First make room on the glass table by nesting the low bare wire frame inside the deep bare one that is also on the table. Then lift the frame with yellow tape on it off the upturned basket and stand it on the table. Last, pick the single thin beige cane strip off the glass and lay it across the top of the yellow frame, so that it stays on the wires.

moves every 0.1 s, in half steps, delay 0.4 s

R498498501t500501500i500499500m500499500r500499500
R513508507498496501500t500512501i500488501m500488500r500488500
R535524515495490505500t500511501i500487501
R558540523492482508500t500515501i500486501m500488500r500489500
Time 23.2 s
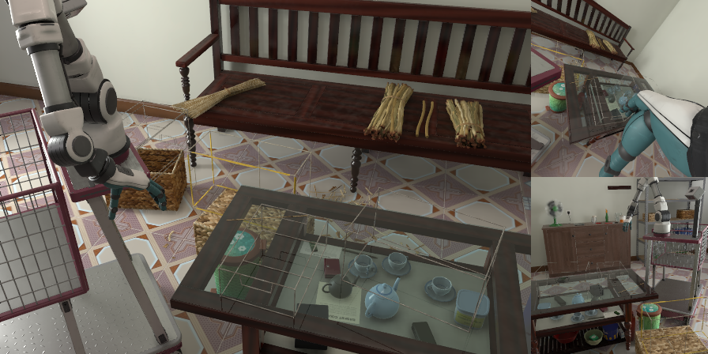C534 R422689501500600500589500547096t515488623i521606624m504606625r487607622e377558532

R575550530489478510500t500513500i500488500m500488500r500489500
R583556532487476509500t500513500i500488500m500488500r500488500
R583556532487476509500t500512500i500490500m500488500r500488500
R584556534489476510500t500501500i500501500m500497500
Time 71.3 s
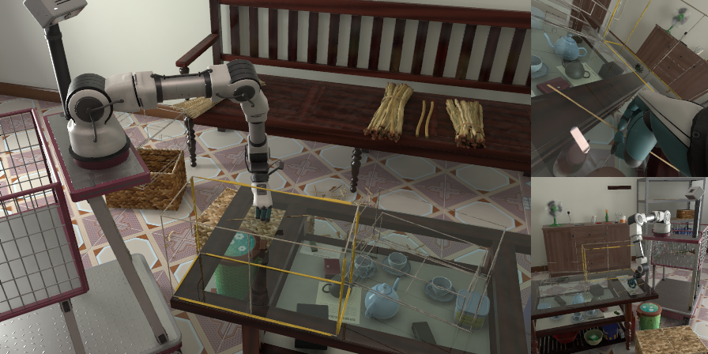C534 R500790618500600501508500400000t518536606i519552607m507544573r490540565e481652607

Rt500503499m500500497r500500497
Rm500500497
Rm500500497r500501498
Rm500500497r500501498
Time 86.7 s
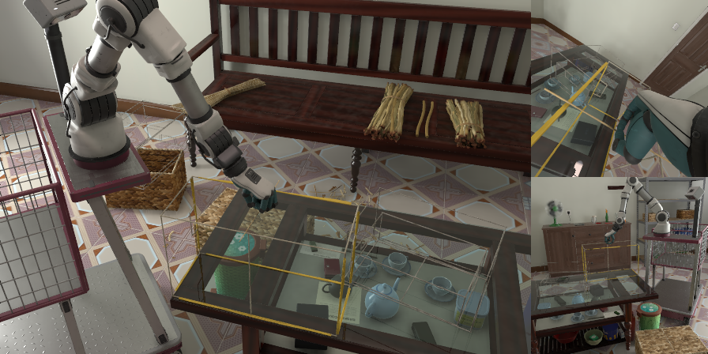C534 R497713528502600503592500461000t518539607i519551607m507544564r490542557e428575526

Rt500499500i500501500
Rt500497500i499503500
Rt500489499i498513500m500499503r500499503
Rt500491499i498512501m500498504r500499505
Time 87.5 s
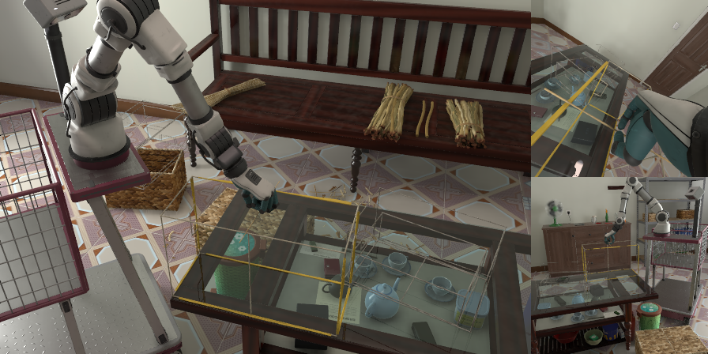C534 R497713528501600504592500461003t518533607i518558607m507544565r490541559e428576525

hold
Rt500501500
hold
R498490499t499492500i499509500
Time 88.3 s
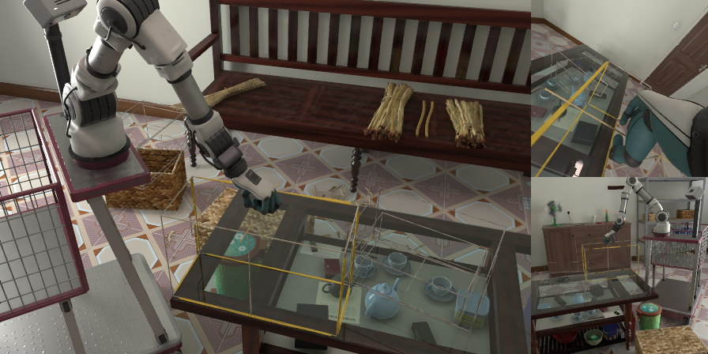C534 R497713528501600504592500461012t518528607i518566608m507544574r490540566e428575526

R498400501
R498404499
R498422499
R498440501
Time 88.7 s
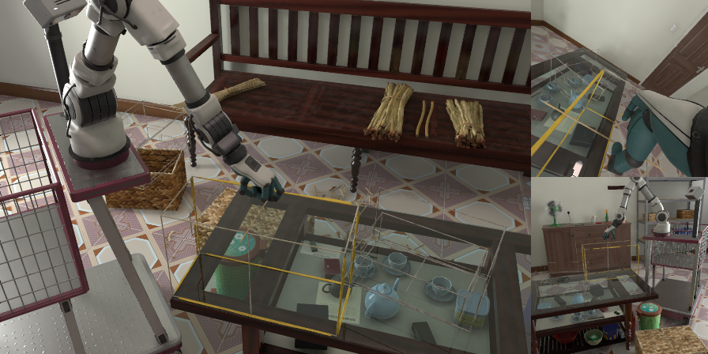C534 R497698528502600503592500461028t516517607i516576608m507544574r490540566e420565537

R498468501
hold
hold
hold
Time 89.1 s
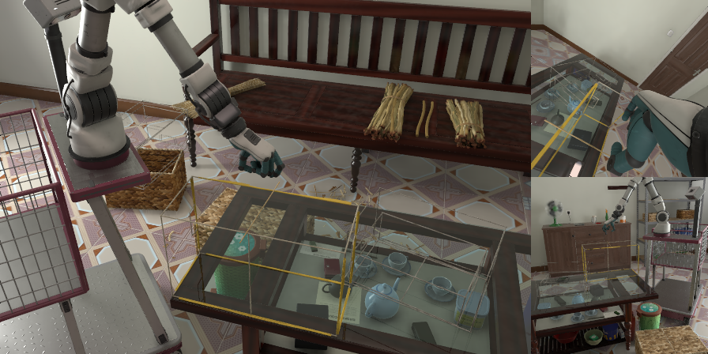C534 R497682528502600504592500461028t516517607i516577608m507544574r490540566e411556550

hold
hold
hold
hold
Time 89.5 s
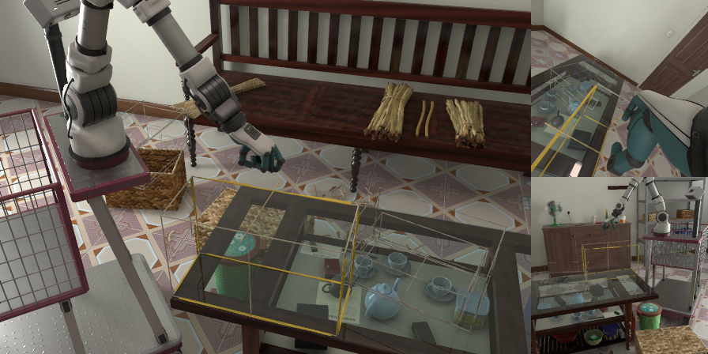C534 R497680528501600504592500461028t516517607i516577608m507544574r490540566e410556552

hold
hold
hold
hold
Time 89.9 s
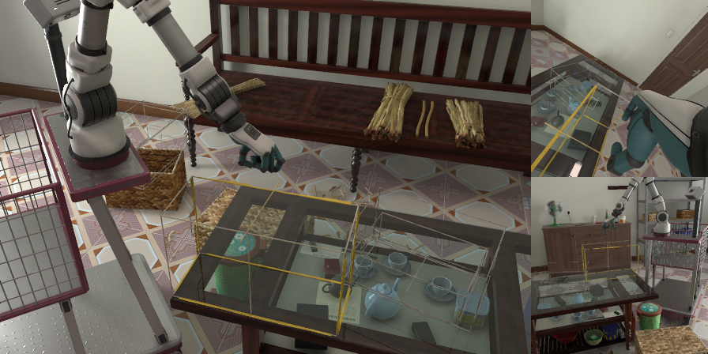C534 R497680528501600504592500461028t516517607i516577608m507544574r490540566e411556552

hold
hold
hold
hold
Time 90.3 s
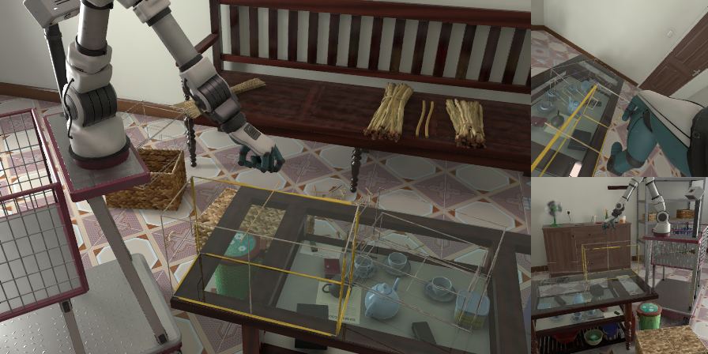C534 R497680528501600504592500461028t516517607i516577608m507544574r490540566e411556552

done
